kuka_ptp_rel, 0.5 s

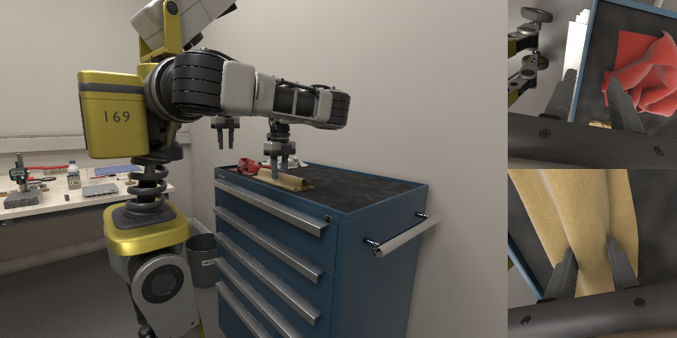R joints 83 9 -90 85 -97 88 -14, 435 24 420, 1 0 -100, 100 0 1, 32. L joints 95 70 -86 124 -84 96 -35, 351 273 506, 0 0 -100, 100 1 0, 35. Torso joints 484. Base. Camera -117 -626 614, 55 81 -20, 83 -56 0

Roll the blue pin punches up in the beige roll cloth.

R: PTP_REL {A1 2.59, A2 -0.11, A3 1.90, A4 -0.87, A5 2.28, A6 2.44, A7 -0.96}
R: GRIP(27.3)
L: PTP_REL {A1 0.07, A2 0.11, A3 0.05, A4 0.20, A5 0.05, A6 0.04, A7 0.10}
